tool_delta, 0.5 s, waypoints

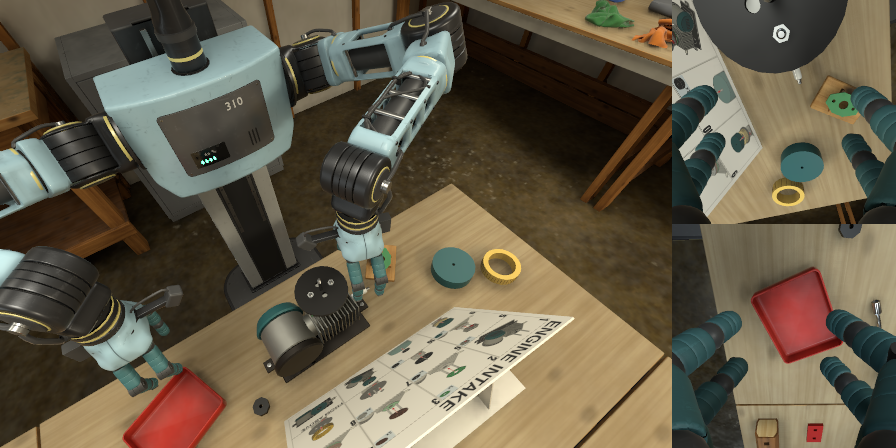R -309 507 151, 0 100 0, 55 0 -84, 54, tips 18 -35 131, 19 35 131, -19 34 131, -19 -35 131. L 6 508 295, 1 100 1, -25 -1 97, 85, tips 19 51 131, 19 -51 131, -19 -51 131, -19 51 131. Base. Camera 723, -5 79 61, 100 7 0

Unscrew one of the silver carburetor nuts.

R500500500500500500501t500500500i500500500m500500500r500500500 L535499484501501497501t500500500i500500500r500500500 B500500500
